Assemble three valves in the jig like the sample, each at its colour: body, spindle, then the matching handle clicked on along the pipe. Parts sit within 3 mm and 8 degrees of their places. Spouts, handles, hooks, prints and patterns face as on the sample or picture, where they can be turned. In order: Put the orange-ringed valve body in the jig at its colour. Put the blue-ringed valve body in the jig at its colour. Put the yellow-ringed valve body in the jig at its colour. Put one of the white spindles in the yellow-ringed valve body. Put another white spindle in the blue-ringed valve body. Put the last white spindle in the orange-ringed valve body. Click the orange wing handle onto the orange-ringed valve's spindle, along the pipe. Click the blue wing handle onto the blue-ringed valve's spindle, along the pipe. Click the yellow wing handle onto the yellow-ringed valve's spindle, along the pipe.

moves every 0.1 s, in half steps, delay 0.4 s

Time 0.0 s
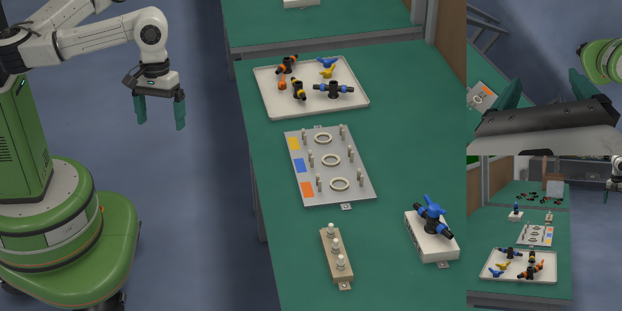C536 R438721586497599485408503539094e356677610

hold
B500499501
B498496504
B496491508
B495486512
B493482515
B492479519
B490475522
B489471526
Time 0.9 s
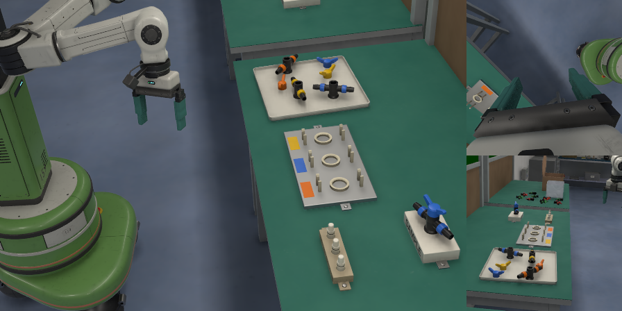C536 R439721585498599485407503537094e357677607

B488467529
B487464531
B486462533
B485459536
B484457538
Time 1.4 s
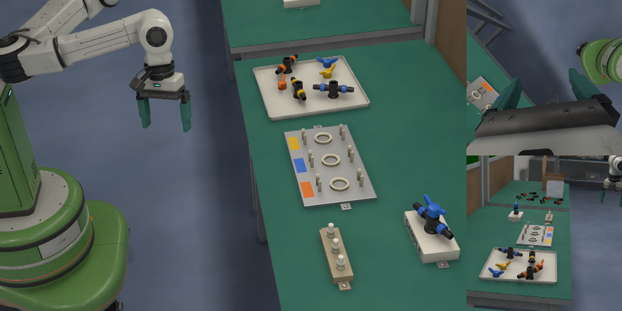C536 R443721582499599485404503528094e359677596

B484456539
B484455540
B483453541
B483453541
B483454540
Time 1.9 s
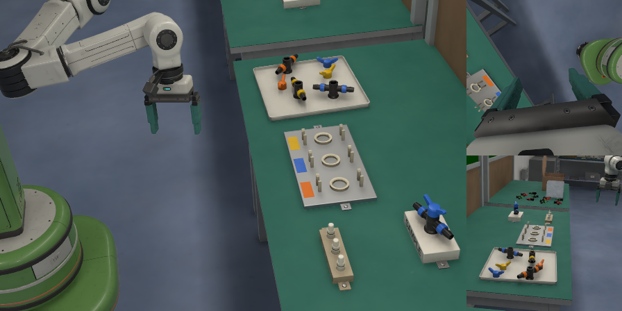C536 R450721577501599485401503513094e364677580

B483454540
B484455540
B484456538
B485458536
B486461535
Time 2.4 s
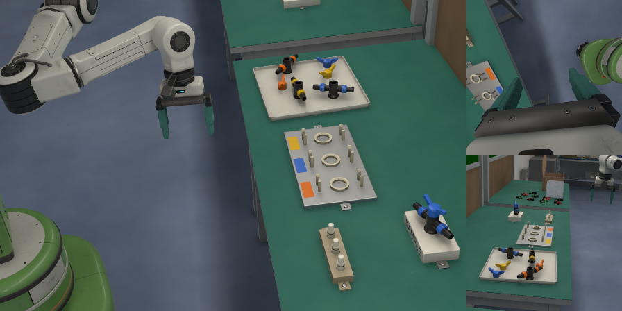C536 R458721573504599485400503498094e372677563

B486464532
B487466529
B488469527
B490473524
B492477521
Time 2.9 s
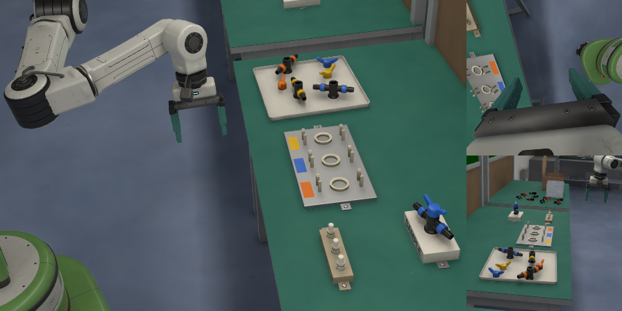C536 R464721572505599486401503485094e382677549

B493481517
B494485513
B495490509
B497494506
hold
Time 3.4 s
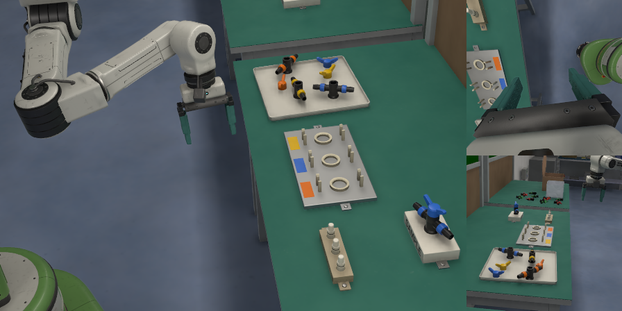C536 R469721571507599486403503476094e389677541

hold
hold
hold
R500508500e500508500
R500520500e500520500
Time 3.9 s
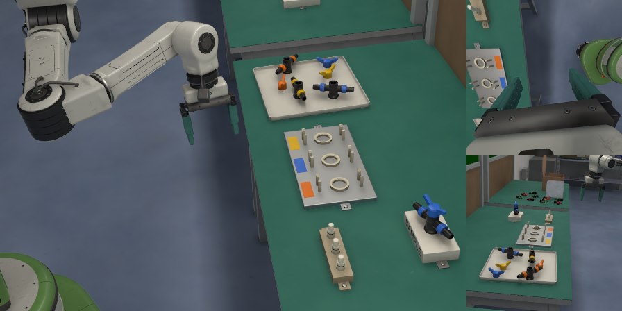C536 R470721571507599487403503475094e391677539

R500532500e500532500
R500540500e500540500
R500550500e500550500
R500554500e500552500
R500550500e500550500
R498544499e500546500
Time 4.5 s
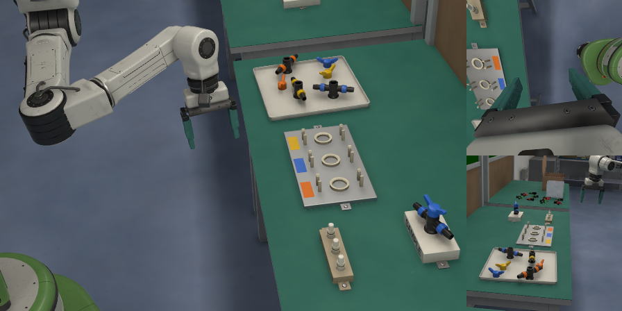C536 R470726571507599487403503475094e391683539

R500546500e500546500
R500546500e500544500
R500544500e500544500
R498542499e500544500
R500544500e500546500
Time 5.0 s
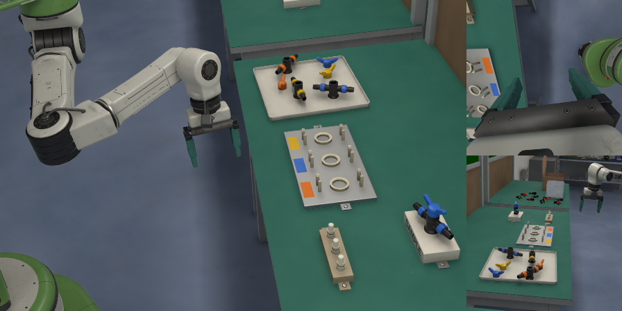C536 R470739570507599487403503475094e390696539

R499542502e500544500
R499540502e500542500
R500540500e500540500
R500540500e500540500
R500538500e500538500
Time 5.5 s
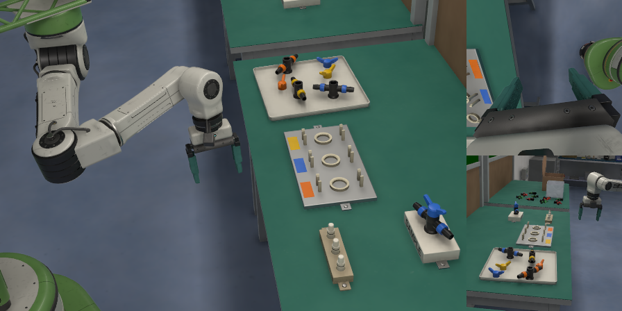C536 R470752570507599487403503475094e390708539

R500534500e500536500
R500524500e501528498
R500512500e503514499
Re500506500
hold
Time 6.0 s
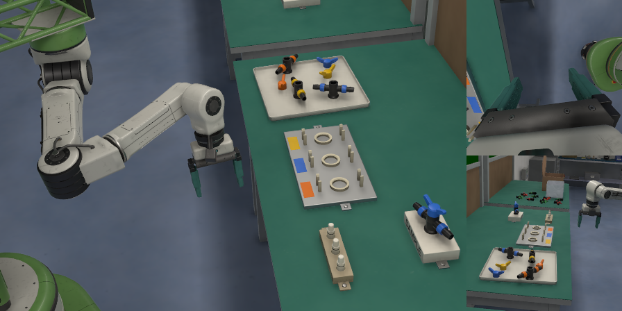C536 R470763571507599487403503475094e390718539

hold
hold
hold
R506496516e509478500
R511492537500498500500e526456502
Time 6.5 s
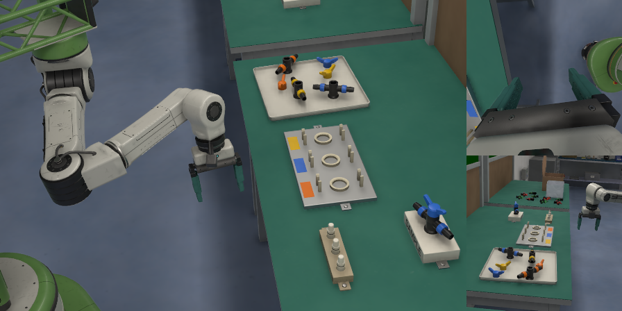C536 R470764570507599486403503475094e391721539

R520488563496490498500e549460508
R527486582495482497500e565476514
R531480586493474496500e571480519
R530486584491468496500e571486523
R529486578490466493500e561486521
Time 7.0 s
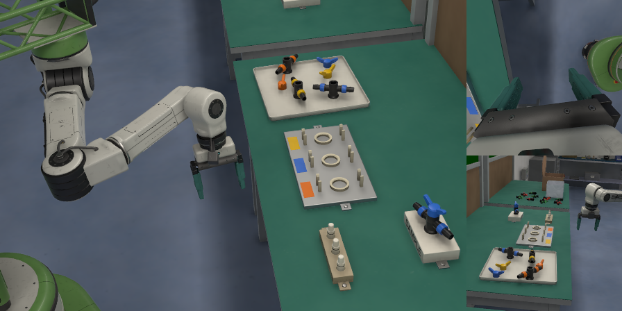C536 R472764576507599486404503474094e396715540

R526486575492464494500e557488524
R528486571493464492500e554484526
R528488571493464492500e553486528
R527486573493464492500e554488531
R527484573493464492500
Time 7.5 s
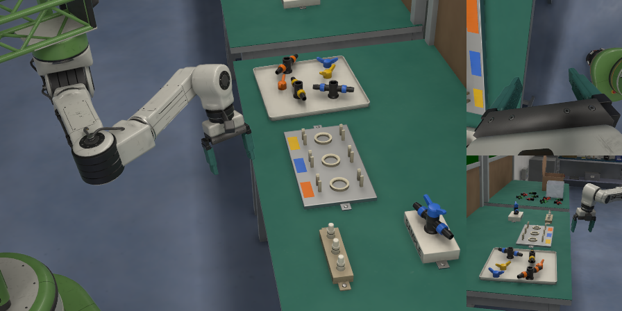C536 R479759597516597482414504449094e413710546

R527486573494466490500
R527486573494466490500
R527486573494464490500
R527486573495464488500
R526486575496464489500
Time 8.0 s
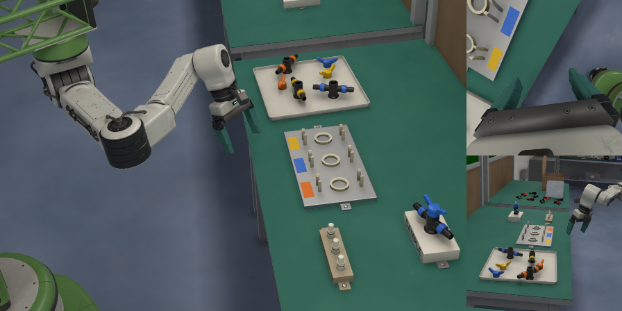C536 R487756617528594482436505424094e428707554

R526484575496464489500
R526484575496466489500
R526486575497466488500
R526486575497466488500e532492535
R525484577497464488500e533510534
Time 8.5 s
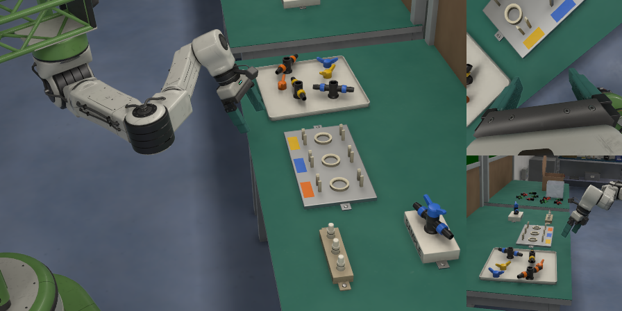C536 R494752636542590489464505407094e439705564

R527484578499464488500
R527486578501466489500
R525486577502466487500
R523484576502464487500
R522484578502464487500
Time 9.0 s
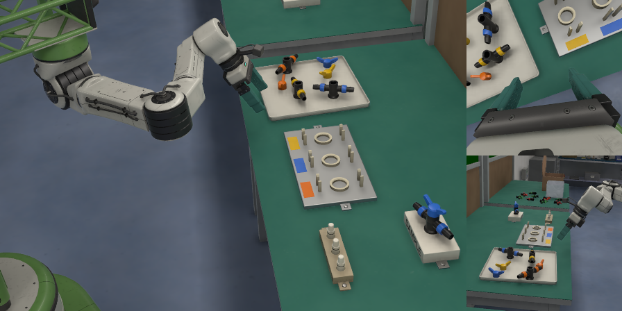C536 R500748657553585501496504400094e449706574

R524484578502466487500
R524486578502466487500
R522484578503464488500
R520484577503464488500
R522484578505466489500
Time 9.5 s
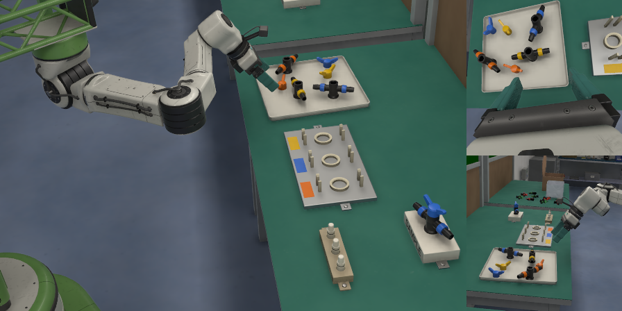C536 R507744677558579520528503404094e455707583

R524484583505466489500
R524482587505466489500
R524480592504472491500
R524482592505480494500
R521484575504488495500
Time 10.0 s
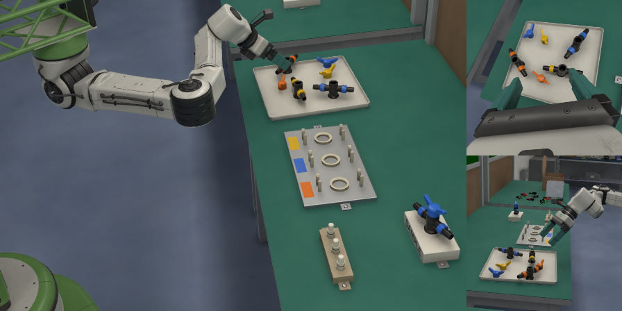C536 R513740698556572540557501418094e460709593

R516490550
R508494524
hold
hold
hold
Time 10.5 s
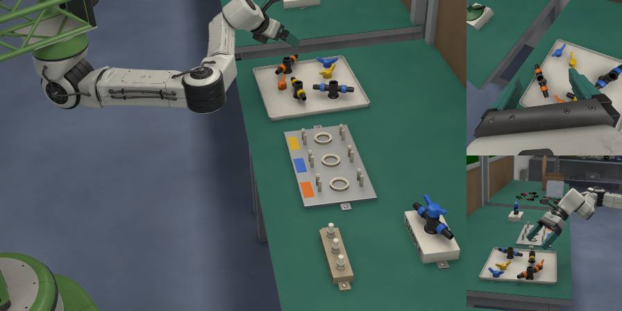C536 R520736721551567553572500431094e465709608

R497514505500500500460
R497530512500500500460
R497550516500502500460e505526512
R497560516500504500500
R497556512
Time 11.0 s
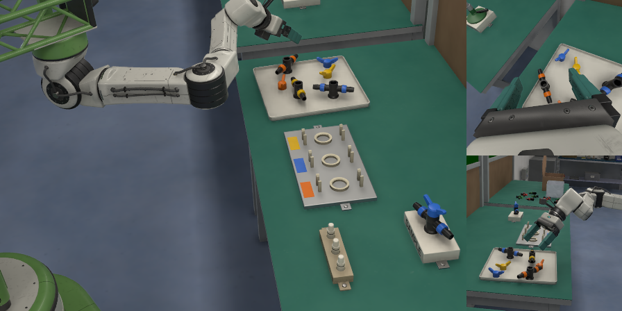C536 R520738723552567553572500430094e466710609

R499542506500502500460
R499522502500500500464
R499508502500500500500
hold
hold
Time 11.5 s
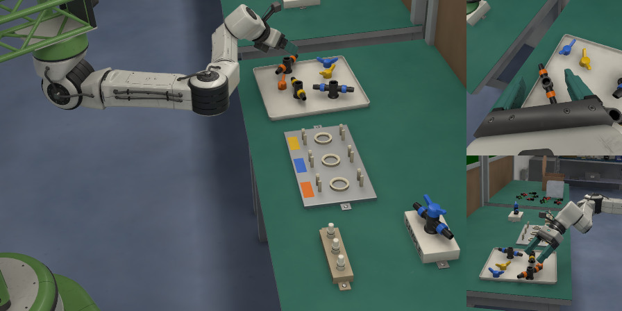C536 R519750725553567552570500429070e466718612

hold
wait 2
R506512505
R513526511
R514538513
R511540510501502498465
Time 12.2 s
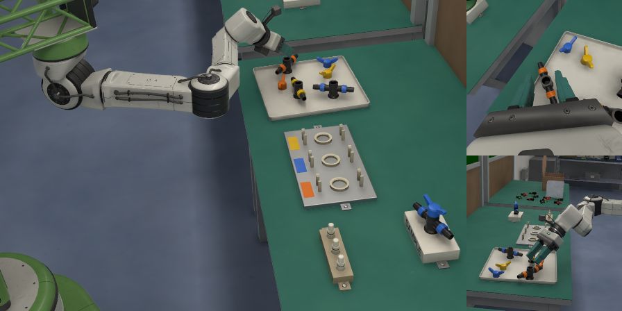C536 R519751726553567552570500429043e466718612

R505536504
R502528501500500500500
R500514500
hold
hold
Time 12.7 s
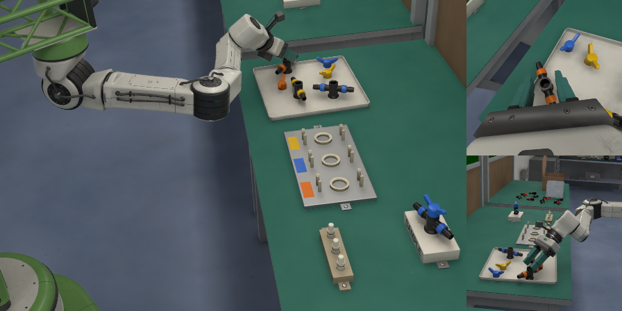C536 R522759728553567552570500428043e466725616

R500498500500500500490
R500498500500500500490
R500496500500500500490
R499482497
R500462491
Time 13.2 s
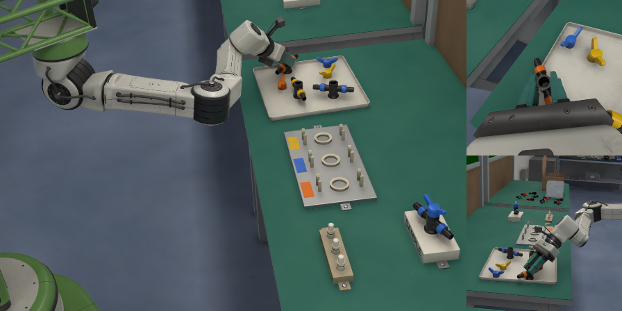C536 R522762728553567552570500429026e466726616

R504444469500504500500
R510436443500508500500
R513446418500512500500
R517458401500518500500
R519472392500520500500
R520480390500522500500
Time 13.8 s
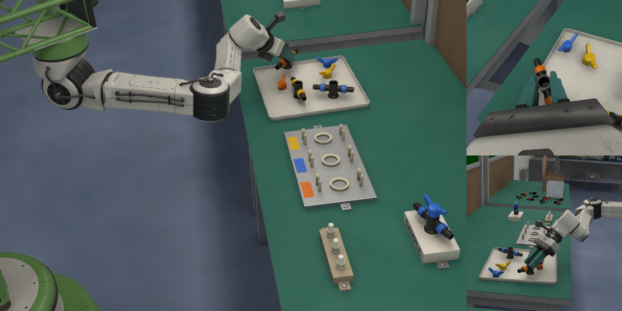C536 R523752722555567551568500427026e466719610

R518488389500522500500
R518492389500520500500
R519496387500518500500e464494432
R519498387499518502500
R517498388499520502500
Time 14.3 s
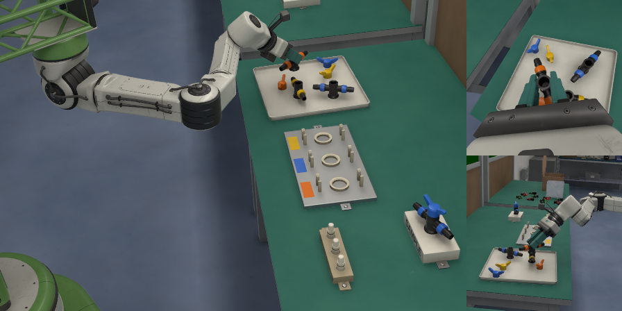C536 R528744694563567540554500416026e459716591

R517498388500522500500
R518500386498524499500
R519500387498524499500
R519500387500524500500
R518500386500524500500
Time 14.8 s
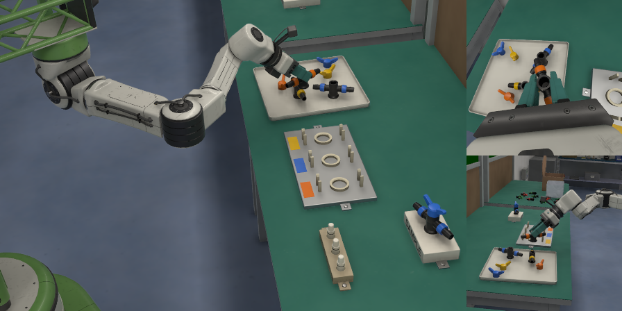C536 R532744667568567530540500408026e449716574

R518500386500522500500
R517498388500522500500
R517500388500520500500
R517500388500516500500
R517502388500516500500e465492472
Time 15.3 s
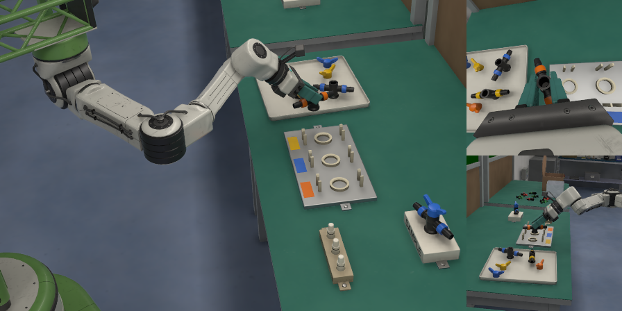C536 R537744634573567513518500402026e439717563

R517504388500518500500e469494476
R517508388498518499500
R516512390500516500500
R513518395500514500500
R512526406500512500500
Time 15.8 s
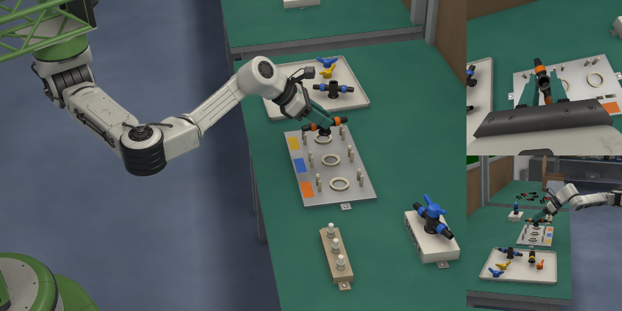C536 R542744607574567502503500400026e429716555

R509530435
R505530462
R503520486
hold
R500500500
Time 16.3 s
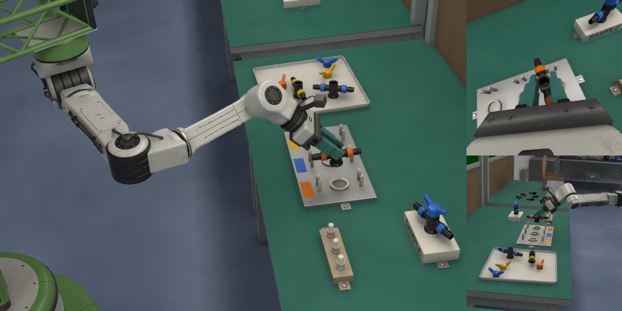C536 R546750579574567493490500401026e423720551

hold
hold
R499504502
R499512502
R500516500
R500518500
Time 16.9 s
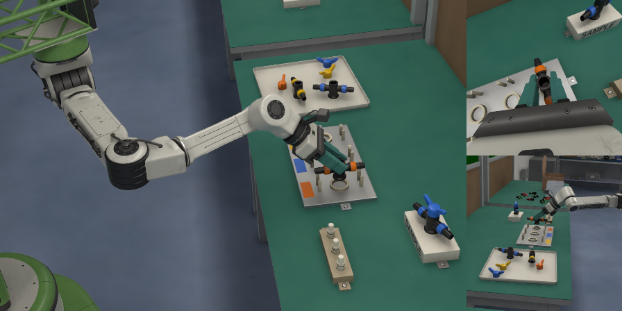C536 R546753577574567492490500401026e423722551

R500520500
R500520500
R500516500
R500514500
hold
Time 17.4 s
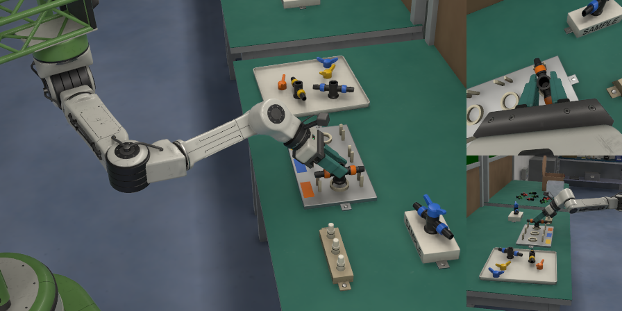C536 R546757577574567493490500401026e423725552

hold
R500502500
hold
hold
R500502500500500500512
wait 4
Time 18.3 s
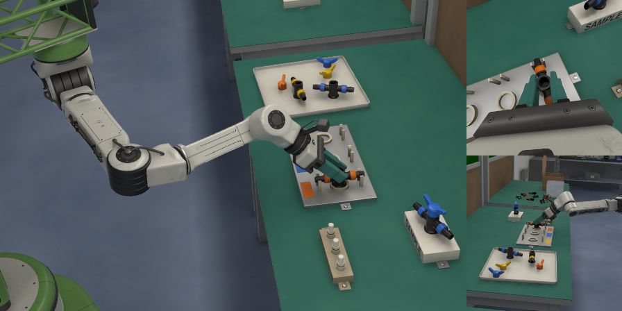C536 R546760577574567492490500401026e423727552

hold
R500488500
R500472500
R498448508500500500505
R501426521500502500500
R503430548500504500500
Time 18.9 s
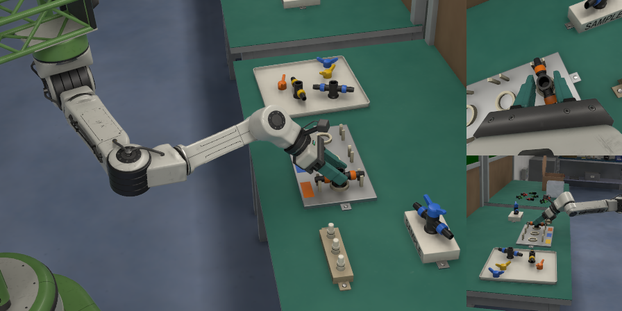C536 R546760577574567492490500401038e423726552

R503460581500504500500
R504486602500506500500e549488533
R505496609498506499500
R507498610498506499500
R507500610500506500500
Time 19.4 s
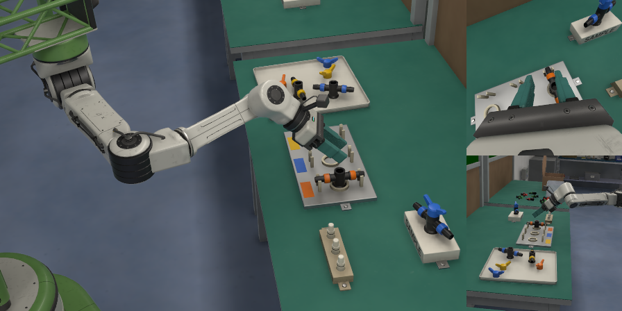C536 R546746587574567491488500401043e427718554

R504500611501508498500
R504500611501508498500
R504500611500506500500
R505500609500506500500
R505500609500506500500
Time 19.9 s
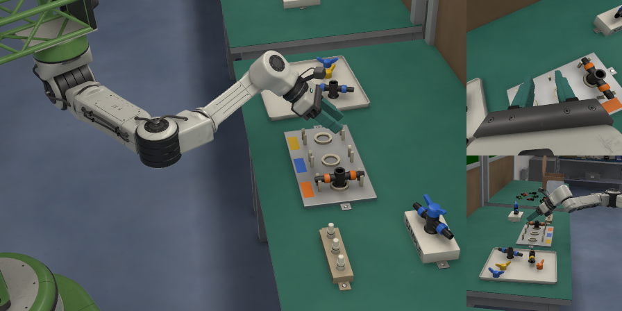C536 R548745616574566486482500402043e443717567

R507500610500506500500
R507498610500506500500e546490589
R504498611500506500500e543486594
R504498611500506500500
R504502611500506500500
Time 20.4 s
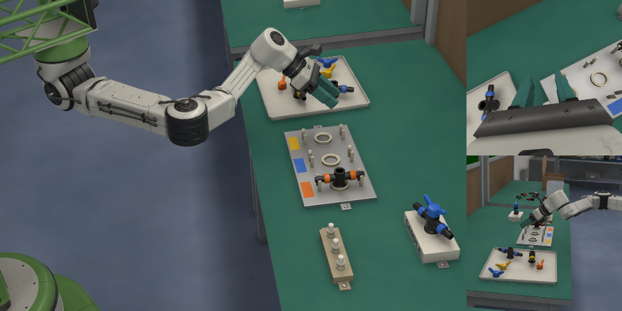C536 R549745645573566482476500403043e457717587

R504502606499506497500
R505508600
R504518578500502500500
R500530545
R500528518
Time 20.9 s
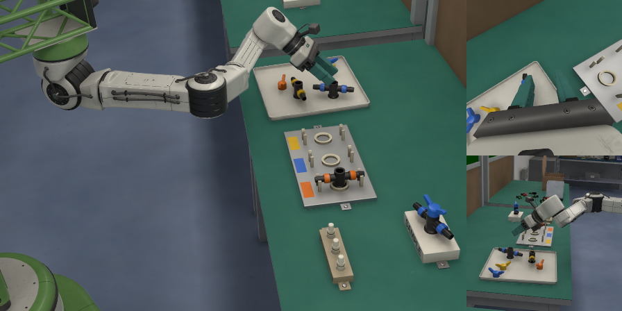C536 R551746675572566478470500404043e467715613

R500516504
hold
hold
hold
hold
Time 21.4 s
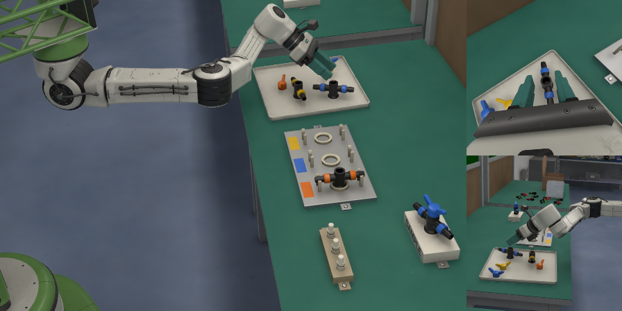C536 R551751686572566477469500405043e468718625

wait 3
R509510495
R517524493
R517538493
R512540495501500498465
R506536496
R501526498
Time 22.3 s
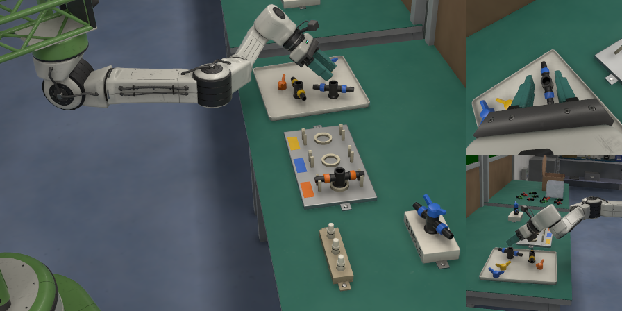C536 R553754685572566477469500405043e468720625

R500514500
R500504500
Re502490501
R500498500500500500490
R500498500500500500490
